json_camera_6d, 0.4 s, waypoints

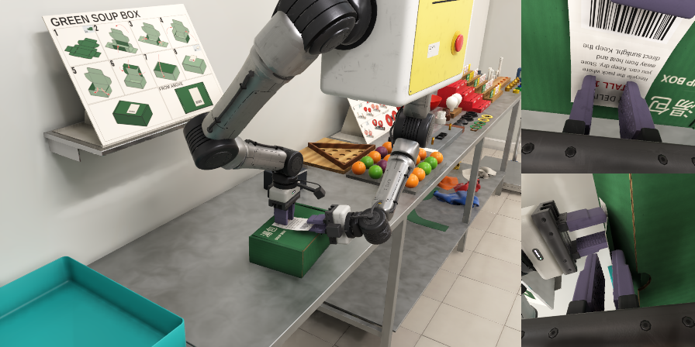R 148 138 1357, -85 1 53, 19 94 29, 12. L 68 126 1407, 0 92 40, -50 34 -80, 28. Base. Camera 763, 0 -92 -39
{"right": {"position": [0.148, 0.138, 1.357], "rotation": [0.492, -0.342, 0.801, 0.189, 0.940, 0.285], "gripper": 0.012}, "left": {"position": [0.068, 0.126, 1.407], "rotation": [0.868, 0.200, -0.455, -0.497, 0.341, -0.798], "gripper": 0.028}, "base": [0.000, 0.000, 0.000]}

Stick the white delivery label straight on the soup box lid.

{"right": {"position": [0.200, 0.110, 1.380], "rotation": [0.498, -0.344, 0.796, 0.191, 0.939, 0.286], "gripper": 0.031}, "left": {"position": [0.068, 0.131, 1.409], "rotation": [0.868, 0.193, -0.457, -0.496, 0.341, -0.798], "gripper": 0.028}, "base": [0.000, 0.000, 0.000]}
